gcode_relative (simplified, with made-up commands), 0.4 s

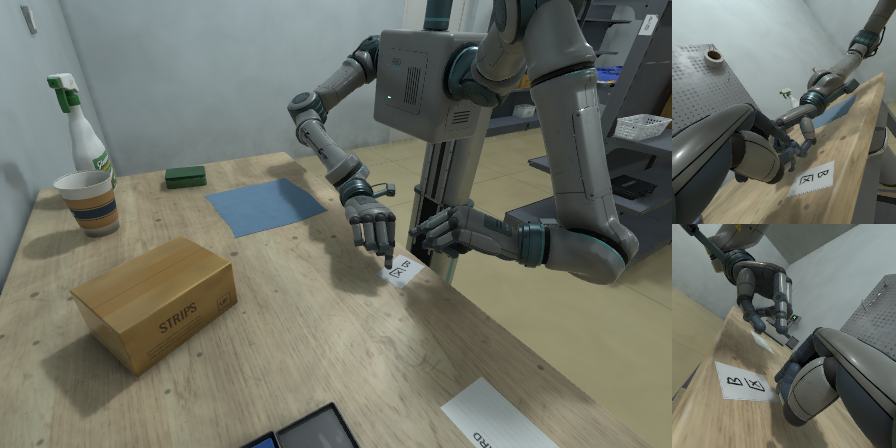R 438 362 25, 17 61 -77, 22 74 63, 0, tips 22 45 80, 18 50 119, 6 36 87, -9 31 78, -19 32 71. L 381 394 63, 37 -57 -73, -48 56 -68, 0, tips 22 -49 118, 21 -78 124, 6 -36 86, -9 -31 78, -20 -32 71. Camera 754 708 383, -45 -73 -52, -86 51 3

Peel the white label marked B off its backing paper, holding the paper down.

T1 G91 G1 X0.2 Y1.7 Z-10.7
T2 G91 G1 X-21.5 Y-3.6 Z-3.6 A-5.5 B1.6 C3.5 S0.0
